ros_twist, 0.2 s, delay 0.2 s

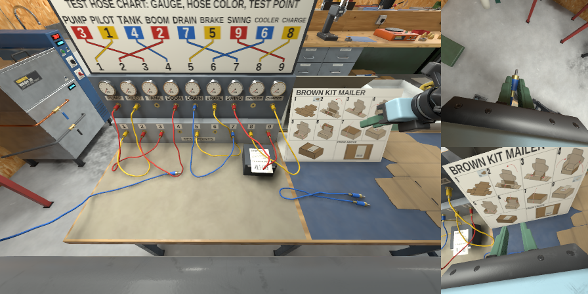R 504 -439 262, 57 0 -82, 0 -100 0, 27. L 217 544 149, -13 44 -89, 96 28 0, 14. Base. Head 0 47. Camera 141 0 551, 68 0 -73, 0 -100 0

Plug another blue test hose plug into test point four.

right_twist: {linear: {x: 0.000, y: 0.000, z: 0.000}, angular: {x: 0.00, y: 0.00, z: 0.00}}
right_gripper: {position: 0.027}
left_twist: {linear: {x: 0.030, y: 0.138, z: 0.127}, angular: {x: -0.05, y: 0.02, z: -0.85}}
left_gripper: {position: 0.000}
cmd_vel: {linear: {x: 0.000, y: 0.000}, angular: {z: 0.00}}
head: {pan: 0.00, tilt: 0.00}
